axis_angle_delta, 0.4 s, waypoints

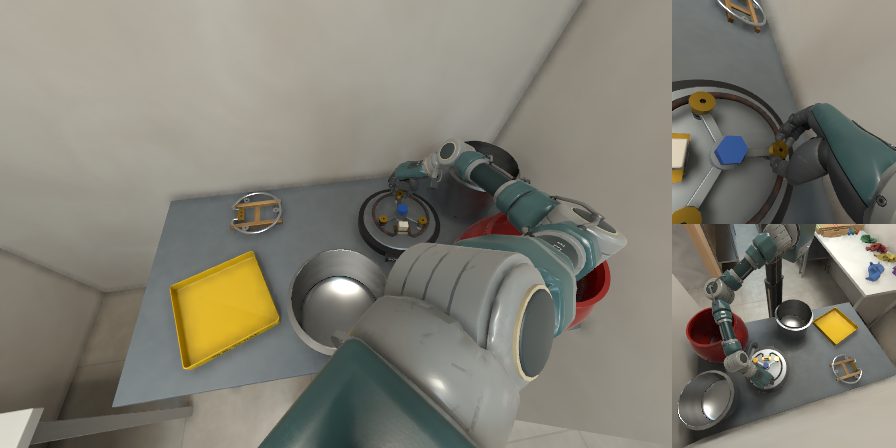R 304 -609 103, -1 -1 -100, 99 17 -1, 20, tips 16 30 124, 24 66 125, 6 64 125, -10 40 58, -21 40 53. Base. Head -48 56. Camera 98 -59 732, 37 -41 -83, -74 -67 0

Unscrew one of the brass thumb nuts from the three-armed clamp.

position: 0.2 0.0 0.0; rotation: 0.00 0.00 1.00 43.9; gripper: 0.5; thumb: -0.1 1.3 -0.4; index: -0.1 -0.7 -0.2; middle: 0.0 -0.6 -0.2; ring: 0.0 0.1 -0.2; little: 0.0 0.1 -0.2
base: 0.0 0.0 0.0
head: 0.1 0.0
